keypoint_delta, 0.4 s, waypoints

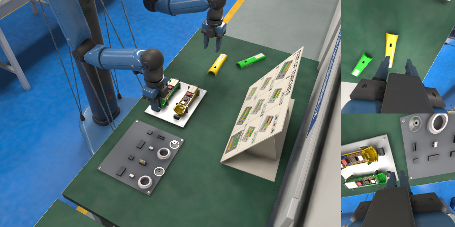R -71 853 779, 1 100 0, -50 1 -87, 14. L 168 839 1122, 0 100 0, -88 0 48, 46. Base. Camera 940, -2 75 66, 100 2 0

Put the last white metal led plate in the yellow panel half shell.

R471508356501500498499500499 L500500500500500500500500500 B500500500
